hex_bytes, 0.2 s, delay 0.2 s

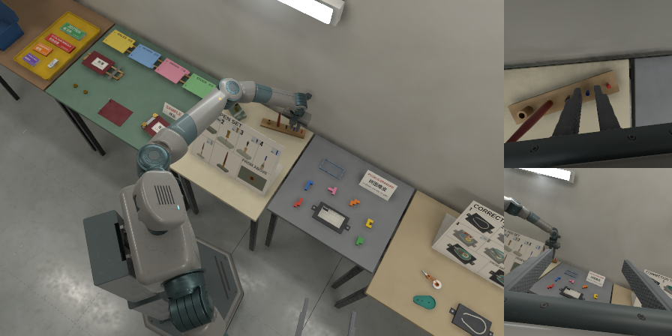R 258 1242 114, 29 7 95, 95 -11 -28, 128. L 249 1689 1001, 6 99 11, 87 0 -49, 23. Base. Camera 1738, 2 91 42, 100 -2 0

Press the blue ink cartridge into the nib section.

8008008008008008000008007F981C800800800D17800800800
